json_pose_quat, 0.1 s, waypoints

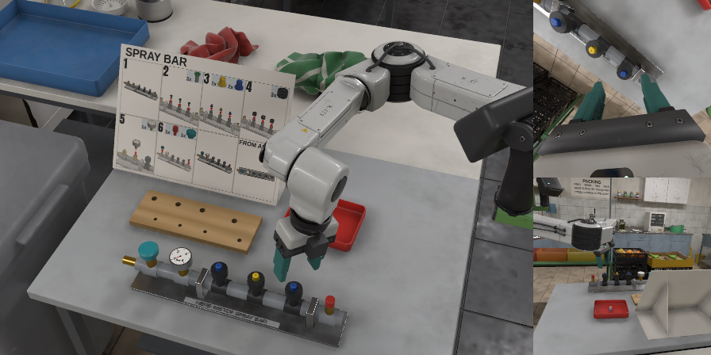R 747 169 165, 14 6 -99, -67 -73 -14, 60. Base. Camera 538 836 1102, 25 -65 -71, -94 -33 -3
{"arm": {"position": [0.747, 0.169, 0.165], "rotation": [0.055, -0.928, 0.365, -0.056], "gripper": 0.060}, "base": [0.000, 0.000, 0.000]}

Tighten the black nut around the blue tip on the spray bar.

{"arm": {"position": [0.742, 0.167, 0.185], "rotation": [0.082, -0.971, 0.190, -0.123]}}
